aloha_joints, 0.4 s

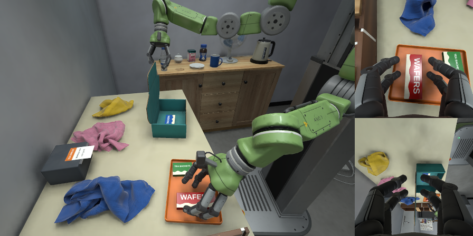R joints 15 7 63 38 153 139 -59, 577 -219 936, 7 42 -90, -100 2 -7, 28, tips 18 -22 147, 18 22 147, -18 22 147, -18 -21 147. L joints 32 -29 23 102 41 -77 78, 439 333 770, 59 2 -80, 3 -100 0, 60, tips 18 38 147, 18 -38 146, -18 -38 147, -18 38 147. Torso joints 706. Base. Camera 473 572 1179, 2 -82 -57, -100 -2 0
[0.559, -0.500, 0.401, 1.784, 0.711, -1.339, 1.365, 0.47, 0.018, 0.038, 0.147, 0.018, -0.038, 0.146, -0.018, -0.038, 0.147, -0.018, 0.038, 0.147, 0.259, 0.130, 1.102, 0.656, 2.675, 2.429, -1.034, 0.22, 0.018, -0.022, 0.147, 0.018, 0.022, 0.147, -0.018, 0.022, 0.147, -0.018, -0.021, 0.147, 0.706, 0.000, 0.000, 0.000]

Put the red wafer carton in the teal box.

[0.559, -0.493, 0.387, 1.766, 0.705, -1.311, 1.346, 0.45, 0.018, 0.035, 0.147, 0.018, -0.035, 0.146, -0.018, -0.035, 0.147, -0.018, 0.035, 0.147, 0.259, 0.131, 1.102, 0.656, 2.675, 2.429, -1.034, 0.22, 0.018, -0.022, 0.147, 0.018, 0.022, 0.147, -0.018, 0.022, 0.147, -0.018, -0.022, 0.147, 0.706, 0.000, 0.000, 0.000]
